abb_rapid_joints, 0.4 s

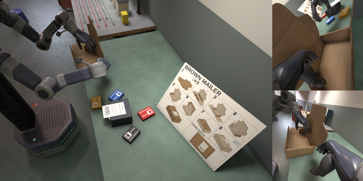R joints 34 58 -16 54 70 -108 -49, 553 -266 129, -21 36 -91, 57 80 19, 61, tips 15 9 124, 21 85 125, 4 85 125, -12 85 122, -28 88 109. L joints -4 36 -20 97 19 -91 -14, 520 15 88, 9 6 -99, -72 69 -3, 75, tips 15 -2 124, 21 -92 125, 4 -92 125, -12 -93 122, -26 -90 109. Torso joints 500. Base. Camera 517 -1041 838, 21 61 -77, 94 -33 0
T_ROB_R: MoveAbsJ [33.6,58.3,-15.8,54.4,70.0,-107.8,-48.7], vmax, fine, tool0;
T_ROB_R: g_MoveTo 60.5;
T_ROB_R: Set_thumb [14.7,9.0,124.5];
T_ROB_R: Set_index [21.3,84.6,125.3];
T_ROB_R: Set_middle [4.0,84.5,125.3];
T_ROB_R: Set_ring [-12.4,85.3,121.6];
T_ROB_R: Set_little [-28.0,87.7,109.2];
T_ROB_L: MoveAbsJ [-3.7,35.8,-20.1,96.8,18.8,-90.9,-14.2], vmax, fine, tool0;
T_ROB_L: g_MoveTo 75.2;
T_ROB_L: Set_thumb [15.0,-1.9,124.5];
T_ROB_L: Set_index [21.4,-92.2,125.5];
T_ROB_L: Set_middle [4.3,-92.0,125.4];
T_ROB_L: Set_ring [-12.4,-92.7,122.1];
T_ROB_L: Set_little [-26.4,-90.0,108.8];
Set_torso [499.9];
Set_base [0.0,0.0,0.0];

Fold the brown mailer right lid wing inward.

T_ROB_R: MoveAbsJ [29.3,67.5,-14.2,35.7,69.5,-102.8,-47.3], vmax, fine, tool0;
T_ROB_R: g_MoveTo 61.9;
T_ROB_R: Set_thumb [14.8,9.0,124.4];
T_ROB_R: Set_index [21.2,85.4,125.3];
T_ROB_R: Set_middle [4.0,84.7,125.3];
T_ROB_R: Set_ring [-12.4,85.1,121.6];
T_ROB_R: Set_little [-27.9,88.0,109.2];
T_ROB_L: MoveAbsJ [-5.6,32.6,-19.1,91.5,17.4,-86.4,-8.3], vmax, fine, tool0;
T_ROB_L: g_MoveTo 83.4;
T_ROB_L: Set_thumb [15.0,2.2,124.5];
T_ROB_L: Set_index [21.4,-95.1,125.5];
T_ROB_L: Set_middle [4.4,-95.3,125.4];
T_ROB_L: Set_ring [-12.4,-96.4,121.1];
T_ROB_L: Set_little [-27.8,-97.8,105.5];
